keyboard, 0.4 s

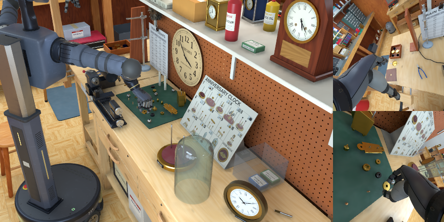R -117 1060 1653, -7 98 -16, 93 0 -37, 13, tips 15 27 124, 16 68 125, 6 44 64, -10 41 58, -21 41 52. L -582 654 2196, 0 100 0, -48 0 -88, 96, tips 15 12 123, 21 -106 124, 4 -106 125, -13 -107 122, -28 -104 102. Base. Camera 1111, 0 54 84, 100 0 0

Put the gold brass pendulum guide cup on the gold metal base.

R> r13 x13 ring 0 1 -1
